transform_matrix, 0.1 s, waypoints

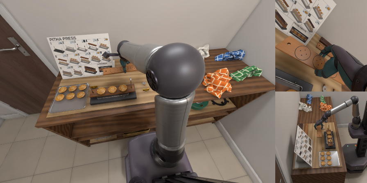R 581 136 142, 2 0 -100, 100 0 2, 55, tips 15 12 124, 23 82 125, 6 82 125, -10 41 58, -21 41 53. Base. Camera 15 141 599, 60 -11 -80, -17 -98 0
matrix: 0.003 1.000 0.019 0.581 1.000 -0.003 0.002 0.136 0.002 0.019 -1.000 0.142; gripper: 0.055; thumb: 0.015 0.012 0.124; index: 0.023 0.082 0.125; middle: 0.006 0.082 0.125; ring: -0.010 0.041 0.058; little: -0.021 0.041 0.053
base: 0.000 0.000 0.000

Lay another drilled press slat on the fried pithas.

matrix: 0.011 1.000 0.006 0.545 1.000 -0.011 -0.004 0.181 -0.004 0.006 -1.000 0.172; gripper: 0.040; thumb: 0.016 0.035 0.121; index: 0.022 0.071 0.124; middle: 0.006 0.071 0.123; ring: -0.010 0.041 0.057; little: -0.021 0.042 0.051
